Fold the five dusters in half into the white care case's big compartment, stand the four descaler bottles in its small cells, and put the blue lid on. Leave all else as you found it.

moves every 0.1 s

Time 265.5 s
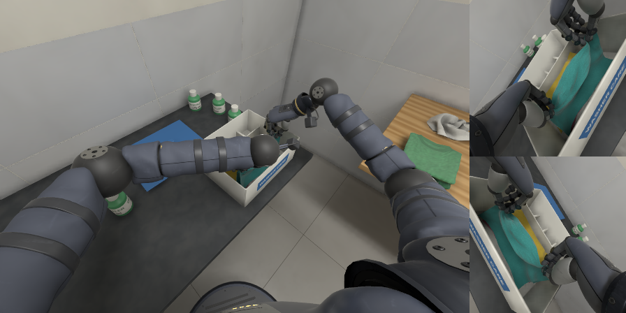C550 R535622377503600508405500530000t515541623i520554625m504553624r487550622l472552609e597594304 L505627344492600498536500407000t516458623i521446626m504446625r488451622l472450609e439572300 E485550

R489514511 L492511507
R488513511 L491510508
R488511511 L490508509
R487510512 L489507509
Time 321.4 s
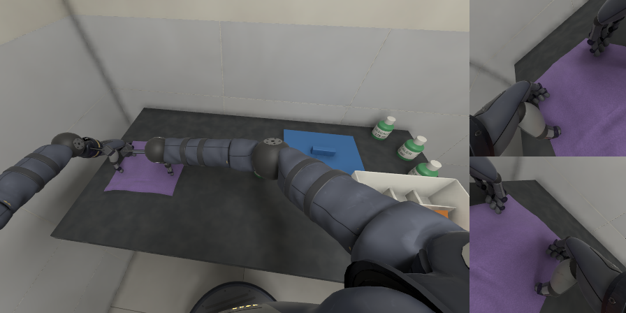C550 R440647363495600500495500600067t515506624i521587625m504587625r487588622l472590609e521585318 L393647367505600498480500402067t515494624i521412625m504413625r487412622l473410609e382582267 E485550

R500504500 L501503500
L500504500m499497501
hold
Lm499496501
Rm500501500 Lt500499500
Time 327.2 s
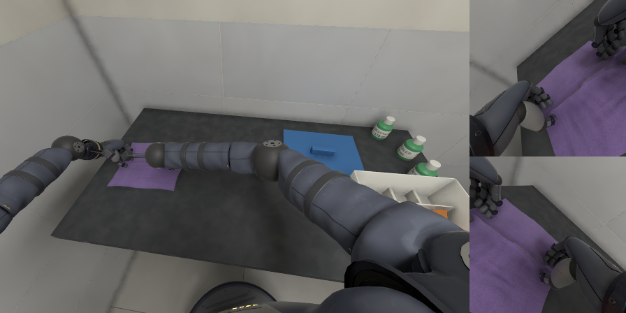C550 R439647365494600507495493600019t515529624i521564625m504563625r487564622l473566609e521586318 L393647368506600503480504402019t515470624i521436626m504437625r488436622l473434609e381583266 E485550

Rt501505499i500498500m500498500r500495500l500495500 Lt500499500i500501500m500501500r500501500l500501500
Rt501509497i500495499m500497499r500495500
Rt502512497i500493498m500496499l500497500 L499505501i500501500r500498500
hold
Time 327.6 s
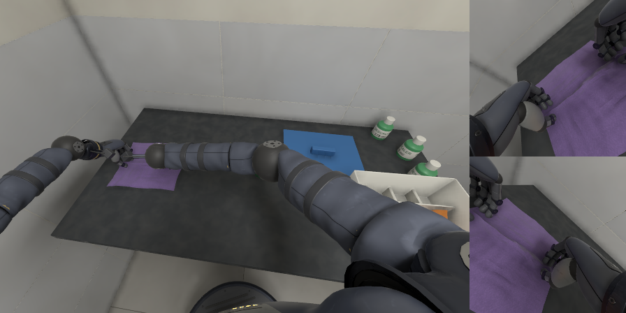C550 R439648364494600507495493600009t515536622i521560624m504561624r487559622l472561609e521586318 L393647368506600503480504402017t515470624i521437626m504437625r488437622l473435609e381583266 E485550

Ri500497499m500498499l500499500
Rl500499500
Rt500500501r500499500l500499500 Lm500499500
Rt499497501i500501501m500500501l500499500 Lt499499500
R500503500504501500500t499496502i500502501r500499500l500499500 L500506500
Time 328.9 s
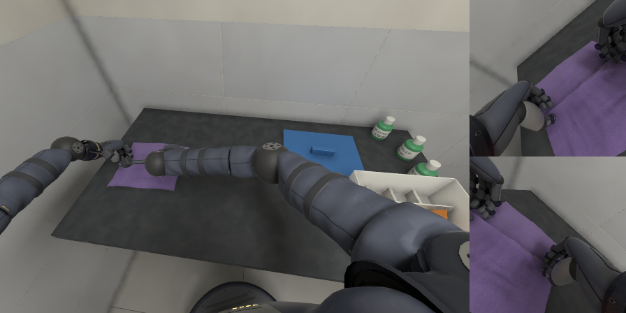C550 R439648364494599516496484599002t516541621i521557624m504559625r487555622l472557609e521587318 L393647367507600504480505402013t515468624i521442625m504439625r488443622l473441609e381583266 E485550

Rt500500501r500499500l500499500 Lt500501500i500500501m500501500r500499500l500498500
Rt500503499i500496499m500497499 Lt500498499i500499500m500499500r500502500l500501500
Rt500504499 Lt500495499i500501500m500500501
Rt500503499r500499500l500499500 Lt501489497i500504498m500502499
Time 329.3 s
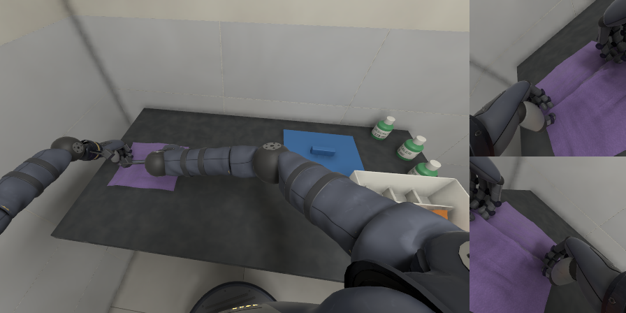C550 R439648364494599516496484599001t516542622i521557624m504559625r487555622l472556609e521587318 L393648367507600504480505402011t515467623i521443625m504439625r488444622l473442609e381583266 E485550

Ri500497499 L500505501t501488497i499505498
Rt500502499 Ll500501500
Rt500502500
Rt500501500
Rt500502500
Rt500501500i500498500
L500504501502500500500
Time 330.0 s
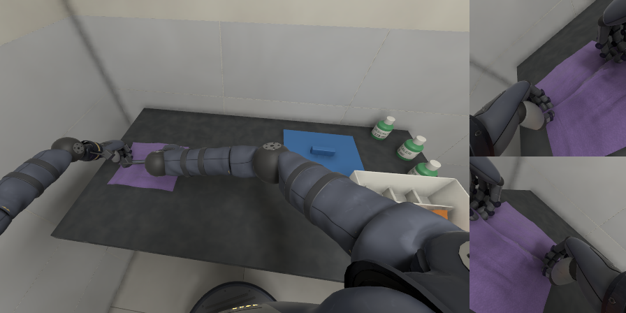C550 R439648364494599516496484599001t516542622i521557625m504559625r487554622l472556609e521587318 L393648367507600504480505402004t515461622i520445624m504440624r488445622l473443609e381583265 E485550

L499505500505500499500m500502500
R501504502t500505498i500496498m500496499r500499500l501499500 Lt501493498
R500503502i500495498 L500504501502500499500
Li500504499r500501500l500501500
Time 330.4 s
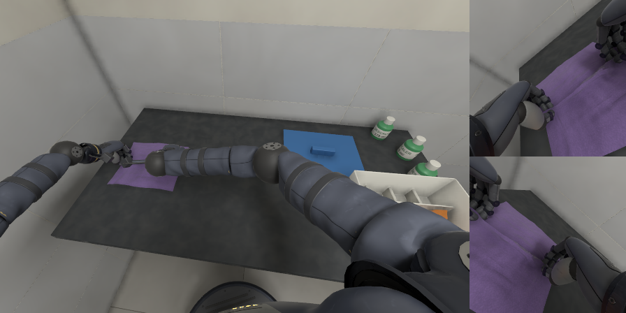C550 R439648364494599516496484599001t516542622i521557625m504558625r487553622l472555609e521587318 L393648367508599509480510403002t516461622i520444624m504442624r488445622l473443609e380584263 E485550

hold
hold
R501502501 L500503502
R501501501 L500502502t500493498m500501500
R500500502 L500500502
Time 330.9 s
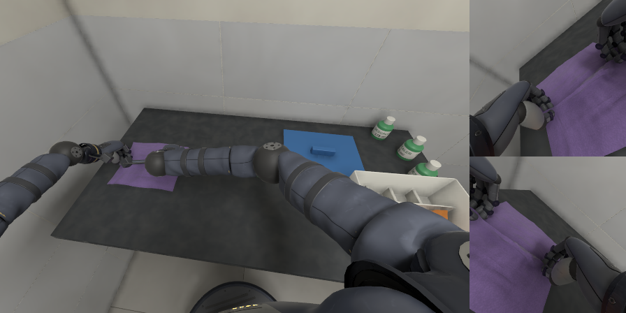C550 R439648364494599516496484599001t516542622i521556624m504558625r487553622l473555609e521587318 L393648367508599509480511403002t516461622i520445624m504442624r488446622l473444609e380584263 E485550

R500498502 L500499501i500504499
R500497501 L500497501i500505499r500501500l500501500
R500495500 L500495501
R500493499 L500493500t500494498m500501500
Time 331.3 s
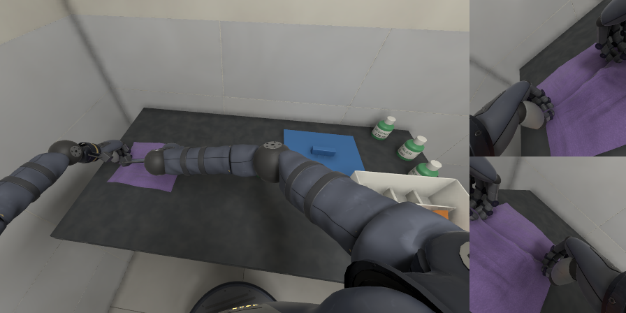C550 R439647364495599516496484599000t516542622i521556624m504557625r487553622l473555609e522587317 L393647367508599509480511403001t516459622i521445625m504443624r488447622l473444609e380584262 E485550

R500493500 L500492500i500505498
R501492500 L500492500t500493498r500501500l500501500
R501492500 L501492500m500501500
R500495500
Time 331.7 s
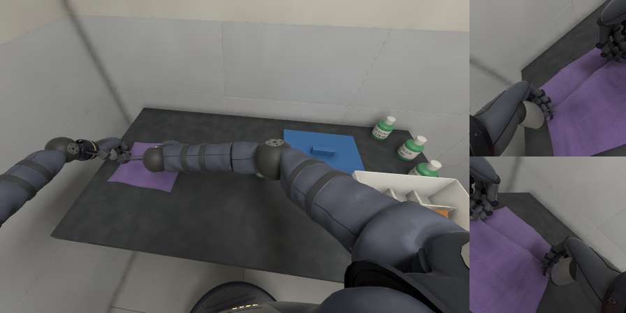C550 R439644364494599516496484599000t516542622i521556624m504557625r487553622l473555609e522585319 L393644367508599509480511403000t516459622i521445625m504443624r488447622l473445609e379582262 E485550

L501498500
R500499500 Li499506498
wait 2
Lt501493498m500502500
L500499499
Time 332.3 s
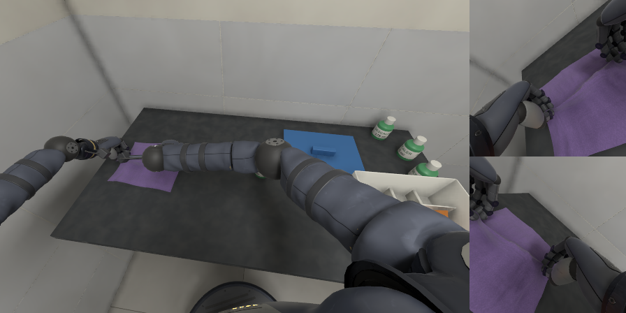C550 R439643364494599516496484599000t516542622i521556624m504557625r487553622l473555609e522585319 L393643367508599509480511403000t516459623i520444625m504444625r488448622l473446609e379582262 E485550

R500497500 L500497499i500507498r500501500l500501500
R500494500 L500494500500500501500t501492497m500502499
R500490500499499500500 L500490500501500501500
R500488500498499499500 L500487500501500501500r500501500l500501500
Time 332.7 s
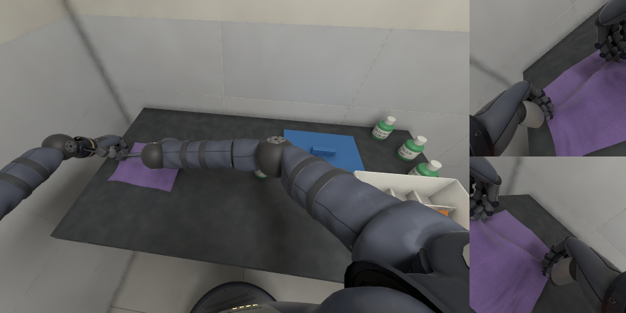C550 R439640364494599515495485599000t516542622i521556624m504557625r487553622l473555609e523584319 L393640367507599510480511403000t516459623i521445625m504445624r488449622l473447609e378581261 E485550

R500484500498499499500 L500484500501500501500
R500481499499498499500 L500481500502500501500
R501477500500498499500e503487507 L501477499502500501500
R501475500500498499500e503485507 L501474499
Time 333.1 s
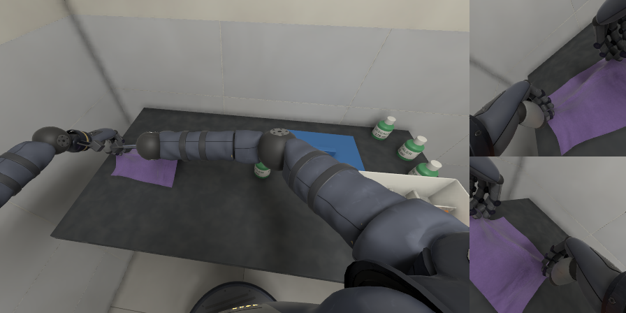C550 R439631364496599514493486599000t516542622i521556624m504557625r487553622l473555609e524580321 L394631367506599512480513403000t516459623i521445625m504445624r488449622l473447609e376578259 E485550

R502474501501497499500e504486507 L502473499501500501500
R503473501501497499500 L503474498501500501500
R504473501501497499500 L504473498501500501500
R504474501501497499500 L505473498501500501500
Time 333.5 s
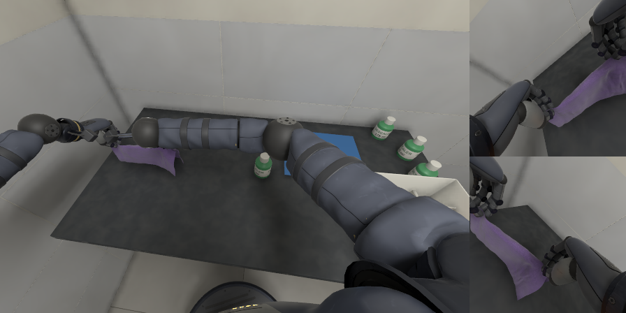C550 R441620364496599515488485598000t516542622i521556624m504556625r487553622l473555609e526575324 L395620366504599514480514403000t516459623i521445625m504445624r488449622l473447609e374574258 E485550

R506474502501496499500 L506474499502500501500
R508475502501496499500 L507475499e496488498
R511476503501495499500 L511476498501499501500
R512477503501495499500 L514476498
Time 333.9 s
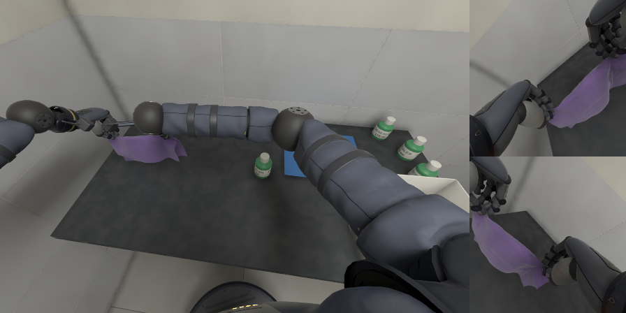C550 R444610365497599516481483597000t516542622i521556624m504556625r487553622l473555609e531570327 L399610366502599516480516403000t516459623i521445625m504445624r488449622l473447609e372569258 E485550

R515478504501495499500e519485508 L515478499501499501500
R516479504501495499500e520486507 L516479499501498501500
R518480505501495499500 L518480499
R519481504501494499500 L519481499501498500500
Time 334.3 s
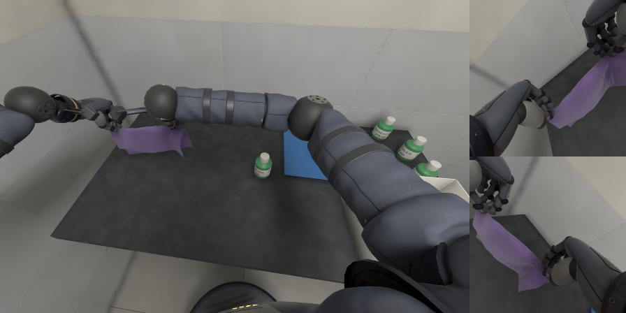C550 R451601367497598518474482595000t516542622i521556624m504556625r487553622l473555609e539565330 L405601365501599517482517403000t516459623i521445625m504445624r488449622l473447609e372567259 E485550

R520482505501494499500 L520483499501498501500
R520483505501494499500 L522483499501498501500
R521485505501494499500 L522485499501498501500
R522486505501495499500 L522486499501498501500
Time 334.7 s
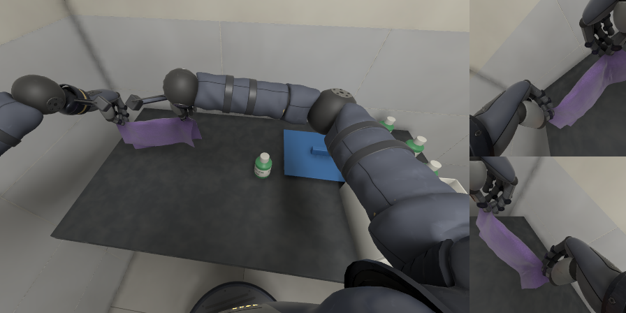C550 R459594369497598519466481592000t516542622i521556624m504556625r487553622l473555609e550562331 L413595365499598519485518403000t516459623i521445625m504445624r488449622l473447609e373565262 E485550

R523487505501495500500 L524486499501498501500
R523487505501495500500e527491500 L524487499501498501500
R523488506501495499500 L524488499501497501500
R523489505501495499500 L525489499501497501500e507493512
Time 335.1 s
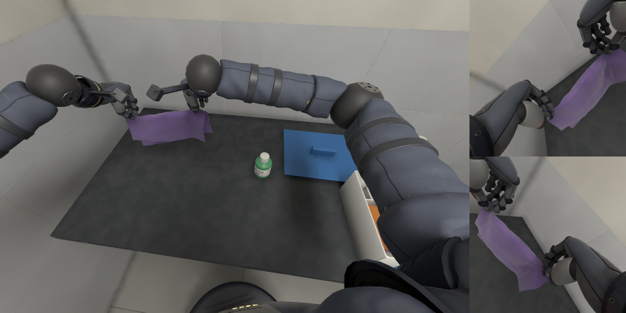C550 R470588372496598521458480589000t516542622i521556624m504556625r487553622l473555609e561559331 L424588365497598520489520403000t516459623i521445625m504445624r488449622l473447609e376563266 E485550

R524491505501495500500 L526491499501498501500
R524492505501495500500 L525492499501498501500
R523494505501496499500 L524494500500498500500
R520494505501497500500 L520495500500497500500
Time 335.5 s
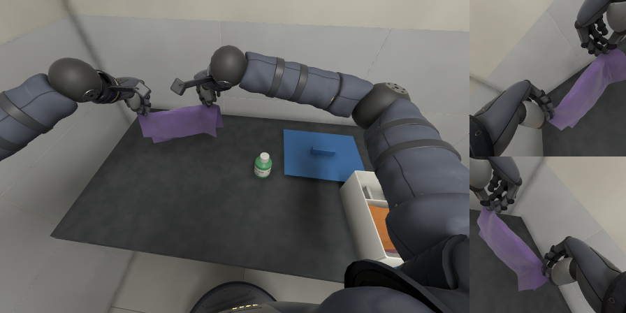C550 R479585374495597522452478585000t516542622i521556624m504556625r487553622l473555609e571558329 L435585365496598521492521403000t516459623i521445625m504445624r488449622l473447609e380561272 E485550

R516496503500497500500 L516496500
R513498502500497500500 L514497500501499501500
R510498502 L511498500501499501500
R507499502 L508499499500499500500
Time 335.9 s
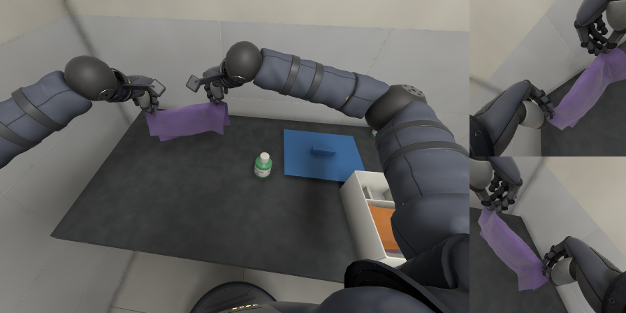C550 R485584375494597522450478584000t516542622i521556624m504556625r487553622l473555609e578558328 L440584365494597522494522403000t516459623i521445625m504445624r488449622l473447609e383561276 E485550

R503499501500499500500
hold
L500500500
hold
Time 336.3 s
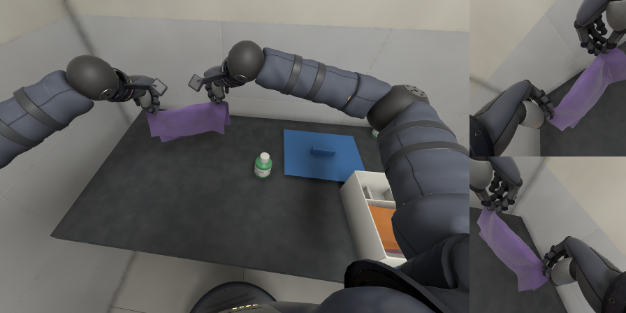C550 R485584375494597522449478583000t516542622i521556624m504556625r487553622l473555609e579558327 L441584364495597522494521402000t516459623i521445625m504445624r488449622l473447609e384561276 E485550

hold
hold
hold
hold
hold
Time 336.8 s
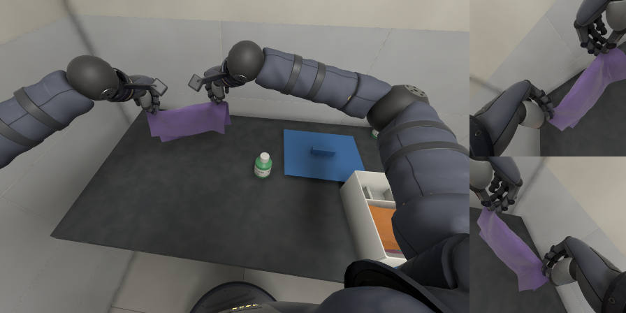C550 R485584375494597522449478583000t516542622i521556624m504556625r487553622l473555609e579558327 L441584365495597522494521402000t516459623i521445625m504445624r488449622l473447609e384561276 E485550

hold
B500500498
B500500491
B500500480
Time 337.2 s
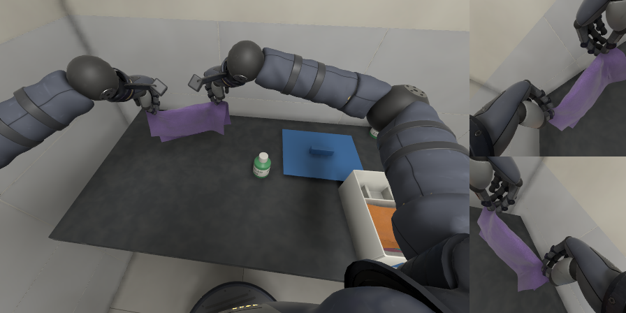C550 R485584375494597522449478583000t516542622i521556624m504556625r487553622l473555609e578558328 L441584365495597522494521402000t516459623i521445625m504445624r488449622l473447609e384561276 E485550

R502500500 B500500468
B500500458
R503500500500501500500 L503500501 B500500450
B500500442
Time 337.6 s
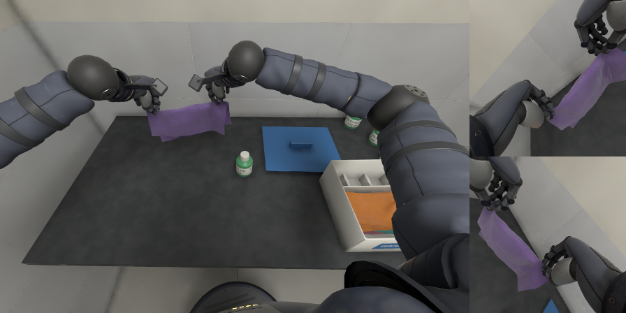C550 R486584375495597522450478584000t516542622i521556624m504556625r487553622l473555609e576558329 L441584365495597522494521402000t516459623i521445625m504445624r488449622l473447609e383561274 E485550

B500500435
B500500429
R501500500 B500500424
R502500500 L502499500 B500500421
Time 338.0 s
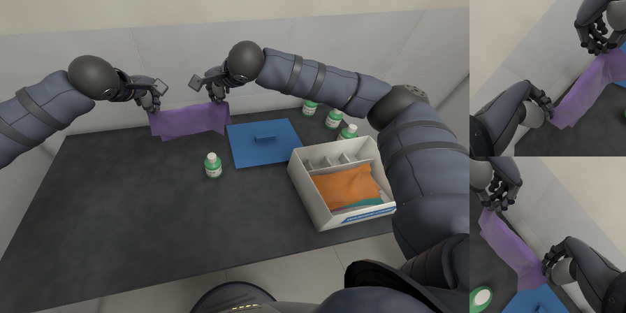C550 R486584375495597522450478584000t516542622i521556624m504556625r487553622l473555609e576558329 L441584365495598522494521402000t516459623i521445625m504445624r488449622l473447609e382561273 E485550

B500500419
B500500418
B500500418
B500500421
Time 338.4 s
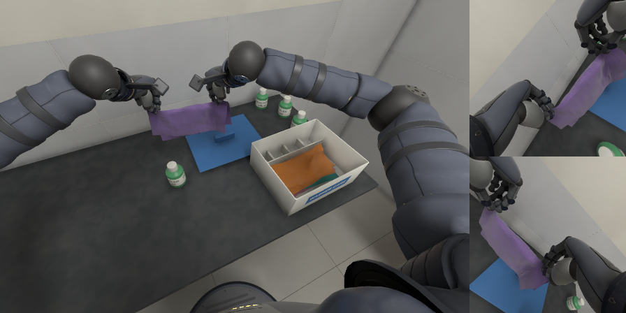C550 R486584375494597522450478584000t516542622i521556624m504556625r487553622l473555609e576558329 L441584365495598522494521402000t516459623i521445625m504445624r488449622l473447609e383561273 E485550

B500500425
B500500431
L499500499 B500500437
R499499499 B500500444
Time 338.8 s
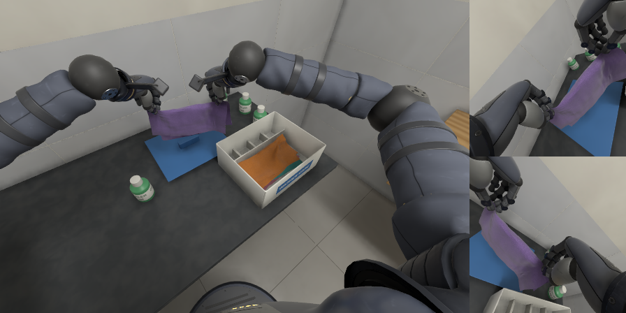C550 R486584375494597522450478584000t516542622i521556624m504556625r487553622l473555609e576558329 L441584365494597522494521402000t516459623i521445625m504445624r488449622l473447609e383561274 E485550

B500500452
L499499499 B500500462
R498500500 B500500472
L498500499 B500500483
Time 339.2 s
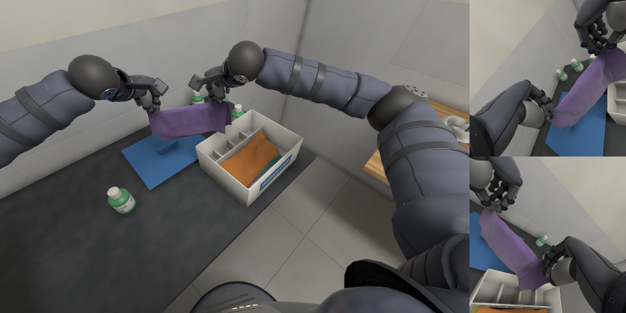C550 R485584375494597522450478584000t516542622i521556624m504556625r487553622l473555609e578558328 L441584365494597522494521402000t516459623i521445625m504445624r488449622l473447609e383561276 E485550

R498500499 L497500499 B500500493
hold
hold
hold
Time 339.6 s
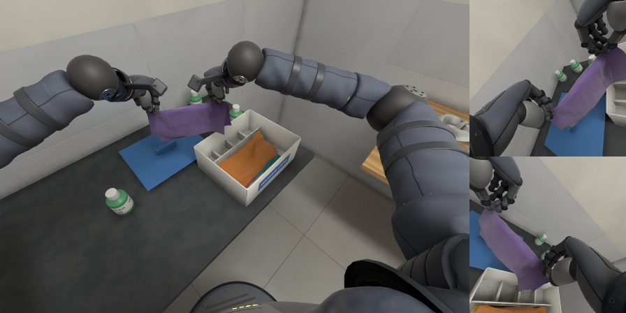C550 R485584375495597522450478584000t516542622i521556624m504556625r487553622l473555609e579558327 L441584365495597522494521402000t516459623i521445625m504445624r488449622l473447609e384561277 E485550

hold
hold
hold
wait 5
R503500500500499500500 L503500498500499500500
